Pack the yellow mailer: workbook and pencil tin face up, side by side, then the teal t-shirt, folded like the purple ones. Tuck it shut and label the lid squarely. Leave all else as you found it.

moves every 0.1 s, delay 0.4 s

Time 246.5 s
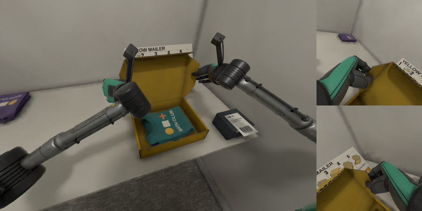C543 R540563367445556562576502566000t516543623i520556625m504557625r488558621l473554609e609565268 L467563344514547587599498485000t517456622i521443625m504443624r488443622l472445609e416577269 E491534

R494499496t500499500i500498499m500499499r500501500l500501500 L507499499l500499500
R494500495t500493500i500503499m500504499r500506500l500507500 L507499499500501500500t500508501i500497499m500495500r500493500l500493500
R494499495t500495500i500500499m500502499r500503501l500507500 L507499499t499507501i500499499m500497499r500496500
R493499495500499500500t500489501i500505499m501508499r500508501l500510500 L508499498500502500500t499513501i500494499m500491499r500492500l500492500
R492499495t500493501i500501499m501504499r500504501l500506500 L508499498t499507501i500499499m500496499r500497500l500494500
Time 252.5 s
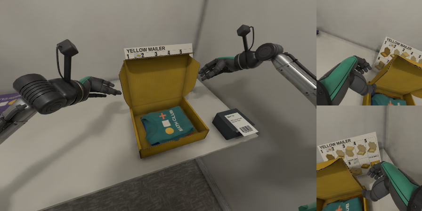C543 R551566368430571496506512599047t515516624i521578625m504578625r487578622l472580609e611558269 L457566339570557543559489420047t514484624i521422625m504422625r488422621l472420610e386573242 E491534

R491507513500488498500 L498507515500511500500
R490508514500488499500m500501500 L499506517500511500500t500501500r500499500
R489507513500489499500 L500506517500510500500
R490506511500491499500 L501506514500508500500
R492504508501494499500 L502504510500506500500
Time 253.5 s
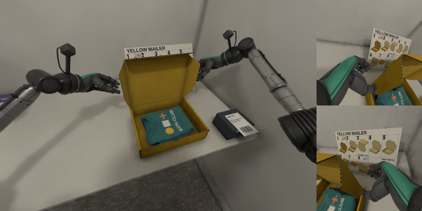C543 R545572379439574471470512595049t515515624i521579625m504579625r487579622l472581609e591557289 L457572351580557517529488405049t515485624i521421625m504421625r488420621l472419610e388572247 E491534

hold
hold
R492499497504500501500t500504500i500496500m500496500r500496500l500496500 L508499501504500501500t500496500i500504500m500504500r500504500l500502499
R486498494507500502500i500498500m500499500r500497500l500497500 L515498503507500502500t500495500i500502500m500501500r500503500l500503499
R488498492505500502500t501512499i500495500m500498500 L514498501506500502500t500498500m500502500r500502500l501500500
R493498494t500501500i500499500 L509498500l501500500
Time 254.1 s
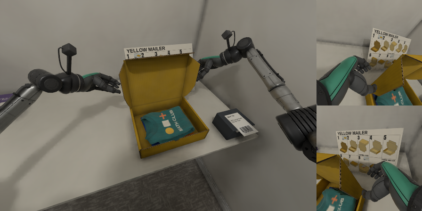C543 R544572379439574472470512595049t515515624i521579625m504579625r487579622l472581609e591557289 L457572351580557518529489405049t515485624i521421625m504421625r488420621l472419610e388572247 E491534

R495499496t500497500i500501500r500501500l500501500 L505499499
R497500497 L504500499t500502500r500499500
R497500497t501494500 L504500499t501502500m500499500l499500500
R497499496t501495500i500501500m500501500r500501500l500501500 L505500499t501502500i500499500r500499500l499499500
R497499496 L505499499
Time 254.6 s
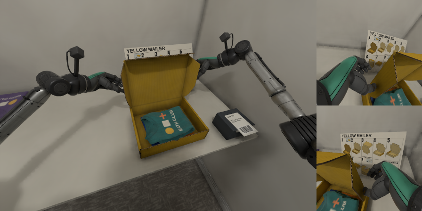C543 R539571376437574476470505595042t514520624i521576625m504577625r487577622l472579609e594561285 L462571352579557522529496405045t514483624i521423625m504423625r488423621l473421609e390574248 E491534

R497500497t502496501i500501500r500501500l500501500 L505499499t502501500m500499500r500499500l500499500
R496500497 L505499499
R496499496 L505499499
R496499496 L505499499t503500500
R496499497t502500500e504499497 L506499499t502499500m500501500
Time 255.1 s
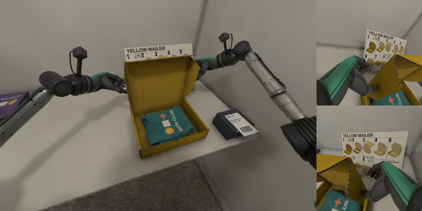C543 R538572374437574476470505595048t514515624i521578625m504578625r487578622l472580609e594562285 L464572351579558522529496404048t514485624i521422625m504422625r488422621l472420609e391574249 E491534

R496499497t502501500 L506500500e501498502
R496499496r500499500l500499500 L505500500r500501500l500501500e501498502
R496499496t502505500i500498500m500499500 L505499499t502499500i500501500
R496500496t503510499i500495500m500498500 L506500499m500501500r500502500
R495500497t503514498i500493499m500496499r500499500 L506500500t502496500i500502500r500501500
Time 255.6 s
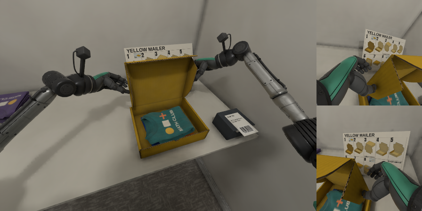C543 R536571373437574476470505595048t513514624i521578625m504578625r487578622l472580609e595562284 L467572351579557522529496404047t514484624i521422625m504423625r488422621l472420609e392575250 E491534

R495501498t502510499m500496500r500498500l500498500 L506500500t502492500i500504500m500503500r500502500l500502500
R495501498t501496501i500502501m500500501 L506500500t502487498i500507499m500504499
R495501497t501494501i500502501m500500501r500498500l500497500 L506500501m500504499r500502500l500503500
R494500497t502493501 L505500501t501503500i500499500m500501500
R495500497t502499501i500498500m500498500r500497500l501497500 L505500501t501505502i500499501m500501501r500502500l500503500
